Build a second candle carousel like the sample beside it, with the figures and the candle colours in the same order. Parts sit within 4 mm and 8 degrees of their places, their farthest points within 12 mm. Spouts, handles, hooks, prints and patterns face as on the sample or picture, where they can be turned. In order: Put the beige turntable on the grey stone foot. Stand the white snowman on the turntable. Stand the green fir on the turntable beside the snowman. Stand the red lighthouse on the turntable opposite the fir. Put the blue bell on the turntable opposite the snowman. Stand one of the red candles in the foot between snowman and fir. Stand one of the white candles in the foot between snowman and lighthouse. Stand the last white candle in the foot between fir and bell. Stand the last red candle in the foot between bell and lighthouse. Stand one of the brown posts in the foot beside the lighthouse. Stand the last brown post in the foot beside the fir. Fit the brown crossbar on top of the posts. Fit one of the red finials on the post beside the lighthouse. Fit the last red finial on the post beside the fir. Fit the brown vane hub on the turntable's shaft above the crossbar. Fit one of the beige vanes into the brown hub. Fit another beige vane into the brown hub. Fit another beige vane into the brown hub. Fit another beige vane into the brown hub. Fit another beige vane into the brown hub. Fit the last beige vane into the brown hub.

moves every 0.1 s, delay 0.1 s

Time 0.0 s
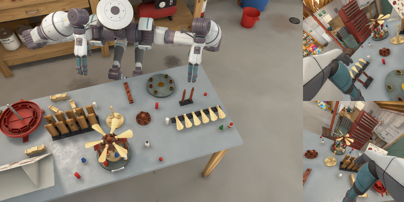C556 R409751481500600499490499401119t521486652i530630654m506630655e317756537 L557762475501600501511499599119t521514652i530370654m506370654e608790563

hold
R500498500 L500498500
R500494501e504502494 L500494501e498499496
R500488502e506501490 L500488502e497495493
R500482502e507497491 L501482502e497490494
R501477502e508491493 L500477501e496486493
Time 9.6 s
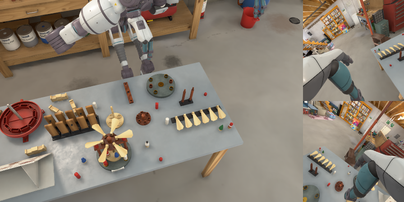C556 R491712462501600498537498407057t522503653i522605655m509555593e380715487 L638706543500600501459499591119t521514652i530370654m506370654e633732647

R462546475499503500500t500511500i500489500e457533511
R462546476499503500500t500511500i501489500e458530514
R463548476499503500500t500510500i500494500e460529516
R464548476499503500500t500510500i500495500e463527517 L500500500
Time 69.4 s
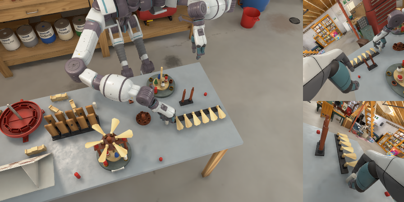C556 R524816425507600496593492464010t522536653i524578655m509554593e391765480 L568761507502600495472505596022t521472653i522413654m509446593e633748617

Rt499504500i500495500
Rt499500500i500499500
Rt500505498i500495498m500500499
R500499501t502511497i502490496m500499496
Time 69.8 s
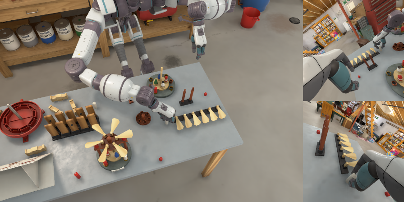C556 R524816425507600496593492464007t521537654i524575655m509554593e391765480 L568761508502600495472505596022t521472653i522413654m509446593e633748617

R501491504500498500500t502514496i502487496
R502481510500495500500m500500496e498490499
R504477523500490500500m500500496e497489499
R505479536500485500500i502488496m500500496e496493500
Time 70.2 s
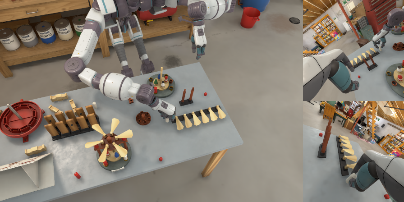C556 R525811427507600496594492468005t521539653i524574655m509554588e391764480 L568761507502600495472505596022t521472653i522413654m509446593e633748617

R507482549501480500500m500500496e498497500
R509483555501477500500m500500496
R509487559501475501500
R510489560501475501500m500500496
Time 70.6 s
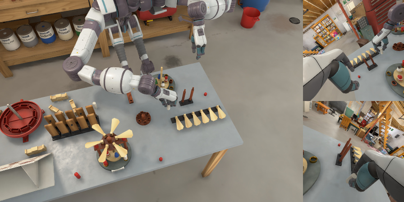C556 R528804447508600498600492496005t521539653i524573654m509554583e389762480 L568761508501600495472505596022t521472653i522413654m509446593e633748617

R510494560501475500500e510503498
R510498559501475500500e513504498
R508501553501477500500t502513496m500501498e514506498
R507502547502480500500e515507498
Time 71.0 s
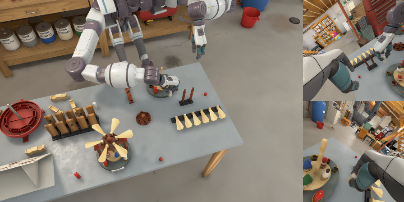C556 R532802471508600500595493530005t521539653i524573654m509554580e393763479 L568761508502600495472505596022t521472653i522413654m509446593e633748617

R506505537502484501500
R505505529501488501500
R503505520501492500500
R502504513501495500500
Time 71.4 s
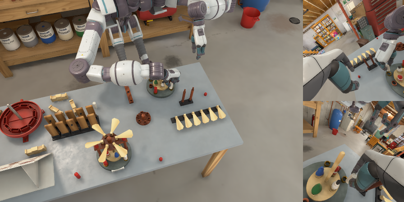C556 R534804485507600502587493548005t522539653i524574654m509555579e398766479 L568761507502600495472505596022t521472653i522413654m509446593e633748617

R501503506
hold
hold
R500500500500499500500
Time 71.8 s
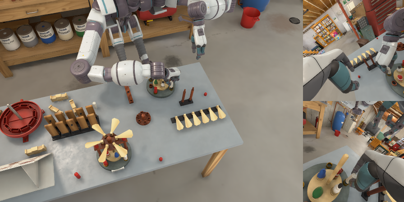C556 R534805488506600503586493551005t522539653i524574654m509555579e399767479 L568761507502600495472505596022t521472653i522413654m509446593e633748617

hold
hold
R501504499t502516496i502485495
R502508499t503521494i503480493
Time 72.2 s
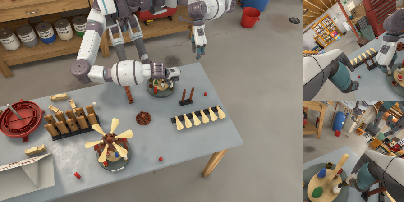C556 R534805488507600503585493552005t521539653i524574654m509555579e399767479 L568761508502600495472505596022t521472653i522413654m509446593e633748617

R501510500t503522493i504479492m500501500
R501508500t503523493i504478492
R500508500
R500509500
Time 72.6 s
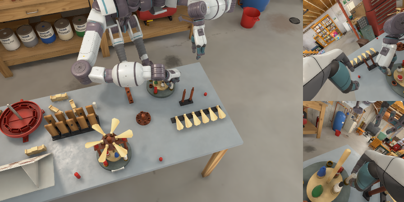C556 R535808487506600503585493552005t521540653i525573655m509556579e400769479 L568761507502600495472505596022t521472653i522413654m509446593e633748617

R500510500499500500500
R500512500
R500513500e498502501
R500513500
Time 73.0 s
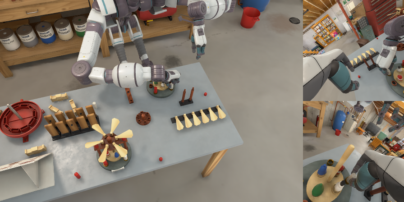C556 R535811488507600502585493552005t521540653i525574655m509556579e400770479 L567761508502600495472505596022t521472653i522413654m509446593e633748617

R500512500
R500511500
R500506500
R500502500
